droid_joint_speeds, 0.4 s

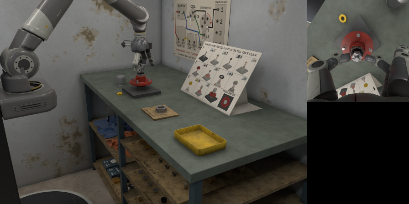R joints -6 34 8 86 -25 71 -46, 654 129 124, -1 0 -100, 74 67 0, 37, tips 0 -31 157, 30 114 166, 0 29 160, -30 124 158. Torso joints 660. Base. Camera -48 -1168 484, 48 80 -35, 85 -52 -1

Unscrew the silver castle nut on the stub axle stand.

[-0.30, -0.01, -0.42, 0.01, 0.26, -0.01, 1.80, 0.76, 0.000, 0.000, 0.000, 0.000, 0.000, 0.002, 0.000, 0.000, 0.000, 0.000, 0.004, -0.005, 0.000, 0.000, 0.000, 0.000]
